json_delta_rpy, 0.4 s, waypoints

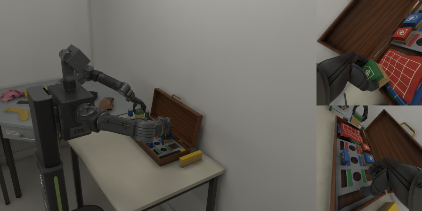R 498 -234 118, 2 2 -100, 71 71 3, 44, tips 12 11 105, 17 68 105, 3 68 105, -11 68 102, -23 70 92. L 554 156 127, 0 0 -100, -96 28 0, 49, tips 12 -10 105, 18 -71 105, 3 -72 105, -10 -72 102, -23 -67 92. Base. Camera -367 -1466 1048, 50 75 -42, 84 -55 2

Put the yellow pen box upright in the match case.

{"right": {"position": {"x": -0.7, "y": 3.3, "z": 1.0}, "rotation": {"roll": -0.2, "pitch": 0.0, "yaw": 0.0}, "grip": 0.55, "thumb": {"thumb_x": 0.3, "thumb_y": 0.3, "thumb_z": 0.0}, "index": {"index_x": 0.0, "index_y": -0.5, "index_z": 0.0}, "middle": {"middle_x": 0.0, "middle_y": 0.1, "middle_z": 0.0}, "ring": {"ring_x": 0.0, "ring_y": 0.2, "ring_z": 0.0}}, "left": {"position": {"x": -0.3, "y": 3.0, "z": 0.2}, "rotation": {"roll": -0.1, "pitch": 0.0, "yaw": 0.0}, "grip": 0.42, "thumb": {"thumb_x": 0.8, "thumb_y": -19.0, "thumb_z": -3.0}, "index": {"index_x": -0.4, "index_y": 11.0, "index_z": -0.9}, "middle": {"middle_x": 0.0, "middle_y": 5.1, "middle_z": -0.9}, "ring": {"ring_x": 0.4, "ring_y": 3.1, "ring_z": 0.0}, "little": {"little_x": 0.1, "little_y": 0.1, "little_z": 0.0}}, "base": {"forward": 3.8, "left": -17.7, "turn_left": 0.0}}
